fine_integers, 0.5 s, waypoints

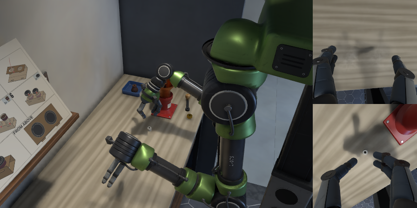R 531 -124 101, 9 -4 -100, -43 -90 -1, 37, tips 0 -27 145, 12 27 146, -12 27 146. L 420 243 149, 38 3 -93, 9 -100 1, 126, tips 0 75 145, 12 -74 147, -12 -74 147. Base. Camera -71 783 976, 42 -68 -60, -85 -53 1
53136,-12433,10142,30444,-6953,1449,3691,0,-2677,14486,1152,2738,14631,-1151,2709,14622,41988,24318,14939,-30695,-1368,-6044,12610,0,7519,14543,1151,-7409,14653,-1151,-7409,14653,0,0,0

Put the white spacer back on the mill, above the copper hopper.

53045,-11949,5419,30200,-6120,-145,4014,0,-2931,14501,1151,2814,14648,-1152,2771,14638,42008,24270,14936,-30699,-1369,-6048,12610,0,7519,14542,1152,-7410,14652,-1151,-7410,14652,11,-10,7
